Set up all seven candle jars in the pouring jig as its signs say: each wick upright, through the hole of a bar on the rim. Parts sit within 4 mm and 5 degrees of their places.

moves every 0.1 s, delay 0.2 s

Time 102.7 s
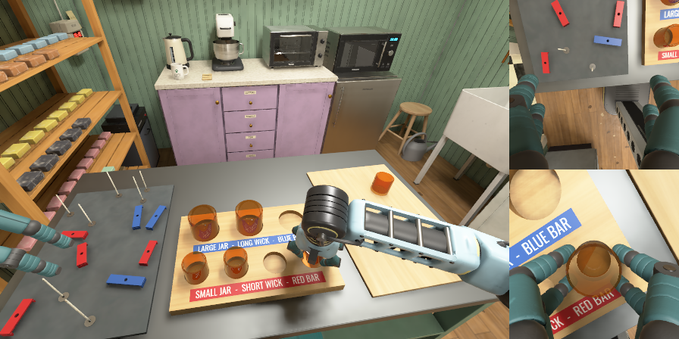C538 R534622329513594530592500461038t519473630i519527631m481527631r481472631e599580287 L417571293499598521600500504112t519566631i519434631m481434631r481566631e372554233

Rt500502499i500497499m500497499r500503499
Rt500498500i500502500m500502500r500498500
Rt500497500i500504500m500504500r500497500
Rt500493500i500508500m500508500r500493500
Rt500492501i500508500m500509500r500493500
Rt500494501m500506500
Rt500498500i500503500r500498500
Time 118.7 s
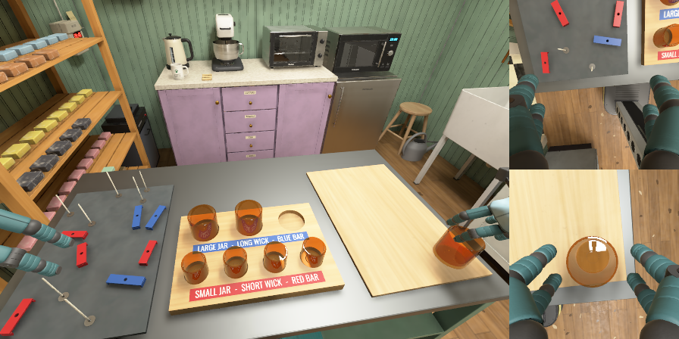C538 R623607332498593538600500506076t519454631i519546631m481546631r481454631e627550235 L417571293499598521600500504112t519566631i519434631m481434631r481566631e372554233

R498522499
R499524499500500500500
R500523499
R500518498
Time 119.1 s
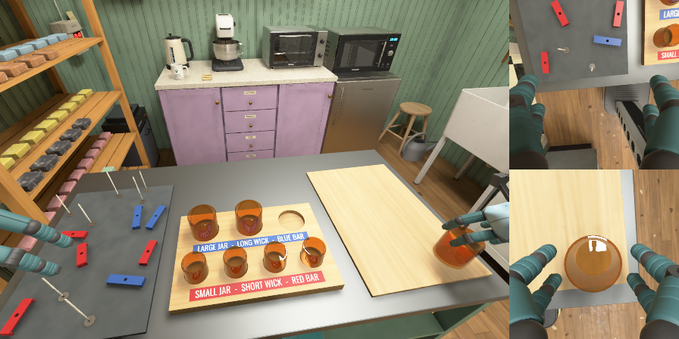C538 R623614332498593537600500506076t519454631i519546631m481546631r481454631e627550236 L417571293499598521600500504112t519566631i519434631m481434631r481566631e372554233

R500511498
hold
hold
hold
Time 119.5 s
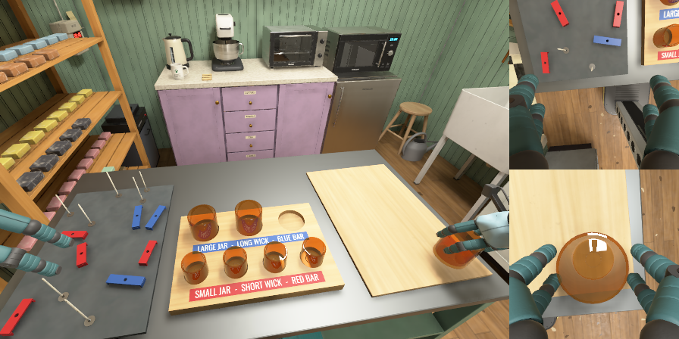C538 R623618332498593537600500506076t519454631i519546631m481546631r481454631e627551237 L417571293499598521600500504112t519566631i519434631m481434631r481566631e372554233

Rt500507500i500494500m500494500r500506500
Rt500504500i500495500m500496500r500504500
Rt500514500i500480499m500480499r500519499
Rt500506500i500495500m500495500r500505500
Rt499500500i500499500m500495500r500499500
